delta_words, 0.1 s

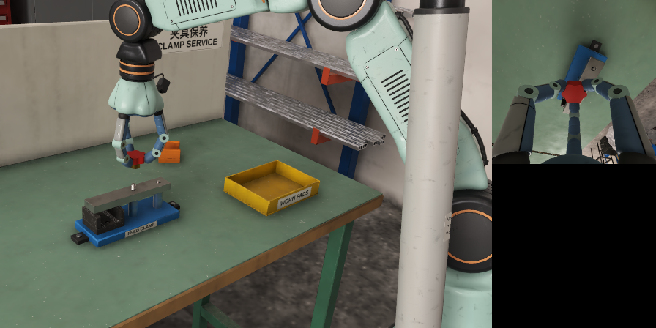R -162 414 896, 0 100 -1, 60 -1 -80, 28, tips 0 -21 146, 19 11 146, -20 12 146. Base. Camera 536, 4 42 91, 99 -11 0

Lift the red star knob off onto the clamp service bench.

R left 2 down 5 away 26 cw 19 close 15t500528484i467481475m532479477
